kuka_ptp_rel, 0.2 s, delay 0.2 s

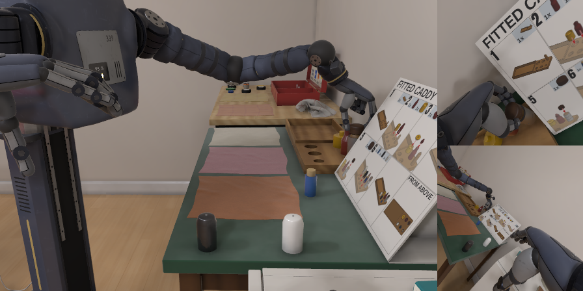R joints 87 114 -86 123 151 -50 -69, 359 -341 1032, 29 41 -87, 50 71 50, 96, tips 15 -12 123, 21 106 124, 4 106 125, -13 107 122, -28 104 102. L joints 44 57 -36 92 42 -75 43, 606 431 879, 0 0 -100, -93 -37 0, 32, tips 16 -22 124, 24 -69 126, 6 -69 125, -10 -43 56, -22 -41 51. Torso joints 638. Base. Camera 715 -664 1150, -42 86 -29, 90 43 -3

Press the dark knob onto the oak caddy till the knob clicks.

R: PTP_REL {A1 0.01, A2 0.00, A3 0.27, A4 0.00, A5 -0.02, A6 -0.12, A7 0.26}
L: PTP_REL {A1 0.70, A2 0.73, A3 -1.43, A4 0.20, A5 0.60, A6 0.53, A7 0.71}
L: GRIP(16.6)
SET_torso({t1 -1.4})
